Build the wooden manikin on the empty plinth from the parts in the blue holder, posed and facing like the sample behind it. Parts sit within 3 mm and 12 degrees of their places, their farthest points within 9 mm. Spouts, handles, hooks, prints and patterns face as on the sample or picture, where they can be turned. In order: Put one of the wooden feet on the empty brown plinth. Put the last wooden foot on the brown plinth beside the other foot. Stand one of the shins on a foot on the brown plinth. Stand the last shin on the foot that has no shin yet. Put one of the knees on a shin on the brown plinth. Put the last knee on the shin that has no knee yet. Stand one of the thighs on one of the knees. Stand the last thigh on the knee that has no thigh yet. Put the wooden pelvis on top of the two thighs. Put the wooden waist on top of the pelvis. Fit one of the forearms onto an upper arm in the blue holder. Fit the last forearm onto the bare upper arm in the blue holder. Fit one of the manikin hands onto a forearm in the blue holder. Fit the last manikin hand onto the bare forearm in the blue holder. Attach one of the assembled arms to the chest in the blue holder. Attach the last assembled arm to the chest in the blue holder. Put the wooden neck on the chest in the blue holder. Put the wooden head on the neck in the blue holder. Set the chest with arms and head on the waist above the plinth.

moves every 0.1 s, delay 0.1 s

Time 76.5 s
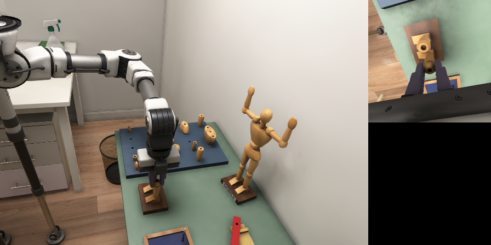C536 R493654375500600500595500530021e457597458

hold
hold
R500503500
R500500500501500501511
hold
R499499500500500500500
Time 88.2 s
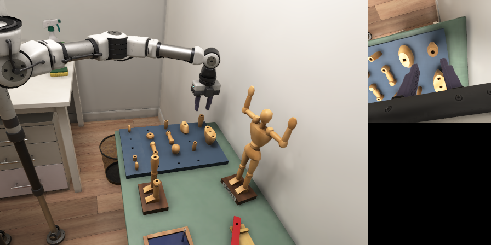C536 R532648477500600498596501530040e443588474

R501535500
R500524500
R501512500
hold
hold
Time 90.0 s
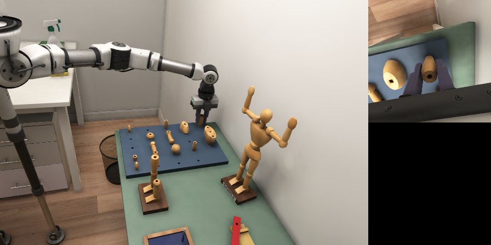C536 R534665480500600499595500530025e445595471

R495461487
R493455480
R490455475e490482509
R489456470
R488458468
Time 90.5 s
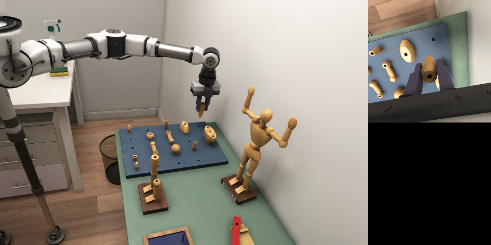C536 R531644472500600500596500530025e441585476

R488459465
R487461464
R486463463
R485464461
R485466459
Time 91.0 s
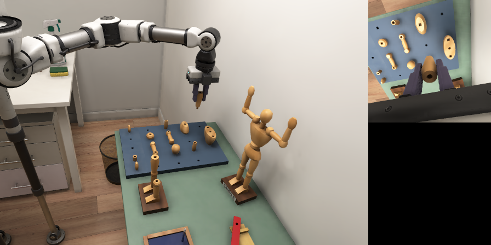C536 R524622454500600500596500530025e438574478

R484468458
R484471457
R484473456e502473492
R483475454e503471490
R482478453e505479490
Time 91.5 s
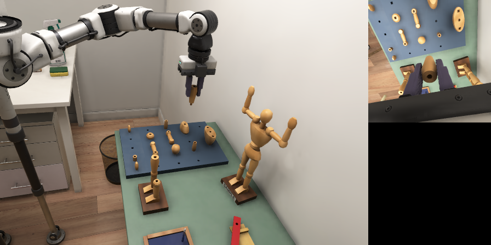C536 R515605431500600500596500529025e438563475

R482482452
R482487451
R481493450
R481499449
R482509451
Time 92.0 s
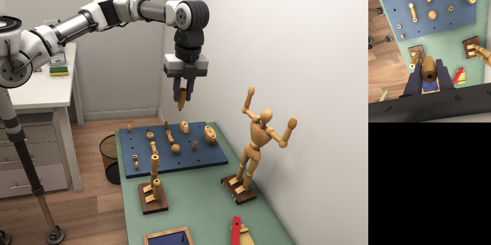C536 R505597405500600500596500529025e443554468

R483519454
R485531460
R487540466
R490546474
R493550482
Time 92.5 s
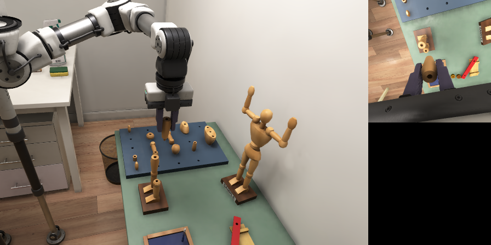C536 R496609382499600501596500530025e453557460

R496550489
R497547493
R498536497
R499524499
R500512500
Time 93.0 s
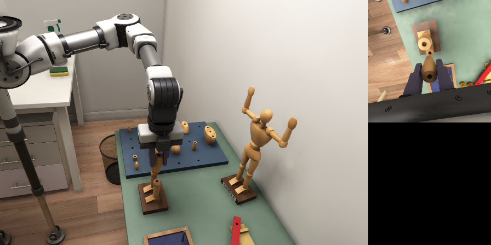C536 R493634376499600500595501530025e458567458

hold
hold
hold
hold
R500504499500500499500
R500508499
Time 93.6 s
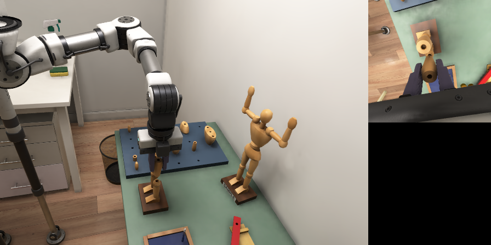C536 R493637375500600500595500530025e458569458

R500510499501500499500
R500510500
R500510500
R500511500
R500513500
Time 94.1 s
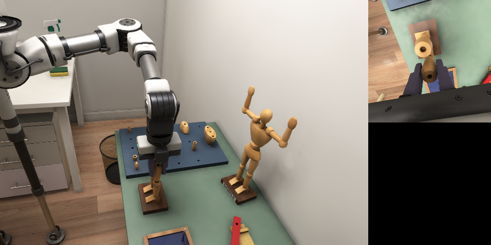C536 R493642375501600501595499530025e459571457

R500513500
R500510501
R500509501
hold
hold
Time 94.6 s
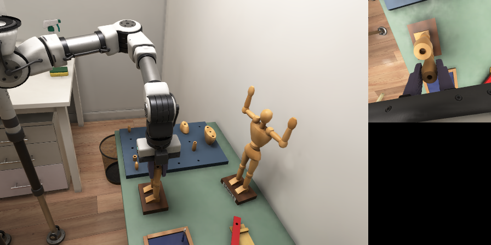C536 R493644375501600501595498530025e459572457

R500503501
R500499501500500501511
hold
hold
hold
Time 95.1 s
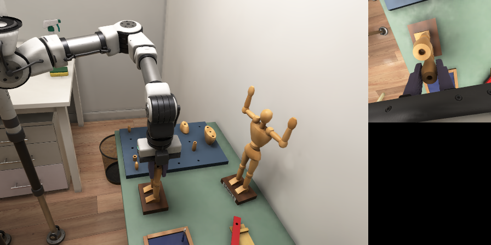C536 R493644375500600501596499530026e459572457

R500499500
hold
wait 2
R500489500500500500516
R500477500
R501463503
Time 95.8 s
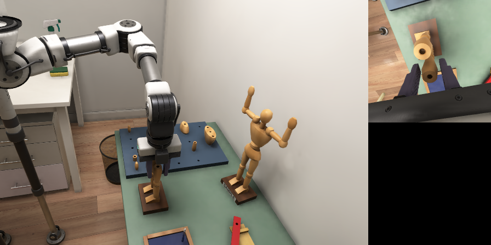C536 R493642375500600501595499530036e459571457

R502454507
R504455520
R507463533
R511474544
R512484549e475501525
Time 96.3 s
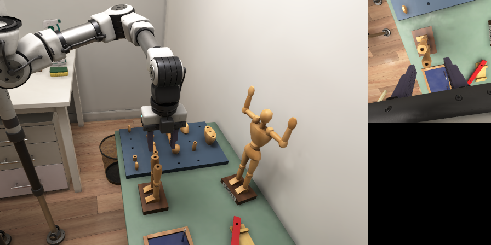C536 R495621383501600501596499530052e452561462

R512492552
R512498553
R512502553
R512506552
R512510552
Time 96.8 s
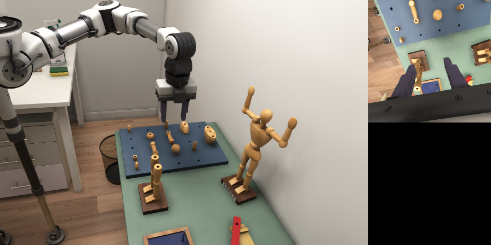C536 R502617411500600500596500530052e438562475

R512513552
R512516550
R512519549
R511522548
R510525547500500500500
